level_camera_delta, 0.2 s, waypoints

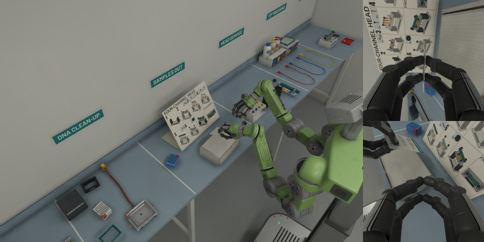R 296 1242 1280, -68 68 -28, -38 0 93, 0, tips 18 -5 146, 18 8 146, -18 5 146, -18 -8 146. L 191 1247 1146, -65 53 54, 41 85 -34, 0, tips 19 6 145, 18 -5 145, -18 -5 145, -18 5 145. Base. Camera 1429, -3 71 70, 100 5 0

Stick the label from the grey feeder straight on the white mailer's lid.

R468507486504484496500t500502498i500496499m500497498r500503499 L503529499503500503500t500495498i500508496m500510495r500489495 B500500500
